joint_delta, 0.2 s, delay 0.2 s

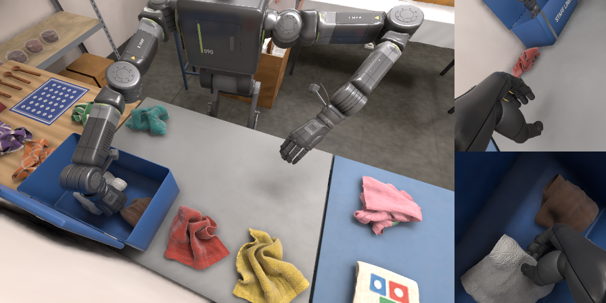R joints 86 3 -111 11 106 -80 -72, 627 -248 815, -12 -65 -75, 13 74 -66, 8, tips 15 36 124, 21 59 125, 4 59 125, -12 57 122, -28 58 109. L joints 47 100 -57 126 111 -31 -31, 365 320 923, 12 -13 -98, -70 69 -18, 40, tips 15 -20 124, 21 -74 125, 4 -74 125, -13 -75 122, -28 -77 109. Torso joints 261. Base. Camera 788 211 1514, -53 -14 -84, -24 97 0

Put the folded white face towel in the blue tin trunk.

R503494487507483495517517t500491501i500506500m500505500r500508500l500507500 L500500500500500500500499t500500500i500500500m500500500r500500500l500500500 B500500500
